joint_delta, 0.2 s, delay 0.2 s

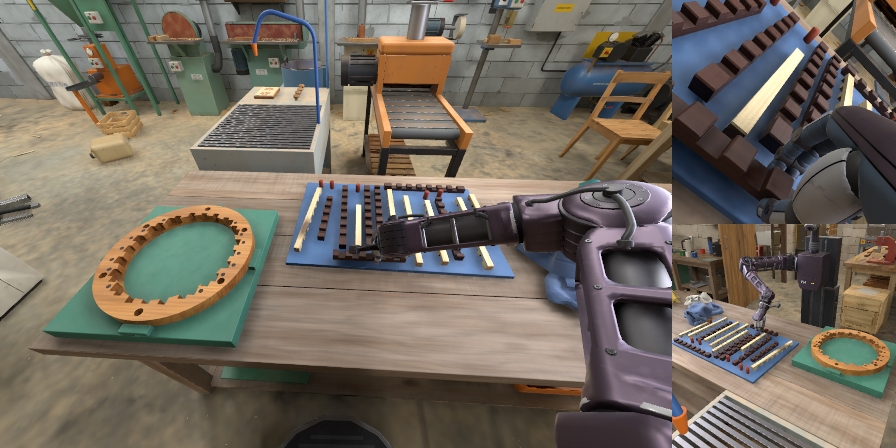R joints 97 35 -122 110 43 -61 99, 525 -102 35, 0 0 -100, 100 -6 0, 16, tips 13 24 104, 20 53 105, 5 53 105, -8 33 50, -18 33 45. Torso joints 590. Base. Camera 133 -1 535, 71 1 -70, 2 -100 0

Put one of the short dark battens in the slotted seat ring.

R579513510531584486461485t501509497i499495499m500496499r500501497l500501498
